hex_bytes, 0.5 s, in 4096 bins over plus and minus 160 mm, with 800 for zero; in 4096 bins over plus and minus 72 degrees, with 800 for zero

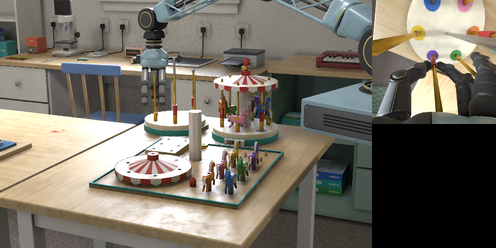R -118 463 2112, 0 100 -6, -2 -6 -100, 9, tips 0 -18 175, 30 95 176, 0 15 177, -30 95 176. Base. Camera 575, 0 26 97, 100 1 0

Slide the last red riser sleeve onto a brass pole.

8047FC82C800800800E4F8007AA80F800800800800871812800800800800800800
